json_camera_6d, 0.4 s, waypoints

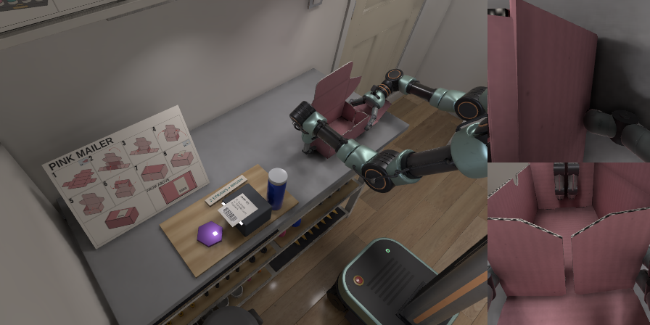R 459 -185 1301, -73 68 -5, -60 -61 52, 121, tips 0 -69 147, 12 69 148, -12 69 148. L 295 -69 1240, 41 38 83, -68 74 0, 20, tips 0 20 129, 12 -17 130, -12 -18 129. Base. Camera 913, 0 -65 -76
{"right": {"position": [0.459, -0.185, 1.301], "rotation": [-0.318, -0.409, -0.855, -0.600, -0.612, 0.516], "gripper": 0.121, "thumb": [0.000, -0.069, 0.147], "index": [0.012, 0.069, 0.148], "middle": [-0.012, 0.069, 0.148]}, "left": {"position": [0.295, -0.069, 1.240], "rotation": [0.611, 0.558, -0.561, -0.677, 0.736, -0.005], "gripper": 0.020, "thumb": [0.000, 0.020, 0.129], "index": [0.012, -0.017, 0.130], "middle": [-0.012, -0.018, 0.129]}, "base": [0.000, 0.000, 0.000]}

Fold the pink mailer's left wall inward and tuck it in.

{"right": {"position": [0.459, -0.174, 1.313], "rotation": [-0.319, -0.409, -0.855, -0.599, -0.612, 0.516], "gripper": 0.106, "thumb": [0.000, -0.060, 0.149], "index": [0.012, 0.064, 0.150], "middle": [-0.012, 0.062, 0.150]}, "left": {"position": [0.296, -0.071, 1.239], "rotation": [0.615, 0.560, -0.555, -0.673, 0.739, 0.000], "gripper": 0.019, "thumb": [0.000, 0.018, 0.129], "index": [0.012, -0.017, 0.130], "middle": [-0.012, -0.018, 0.129]}, "base": [0.000, 0.000, 0.000]}
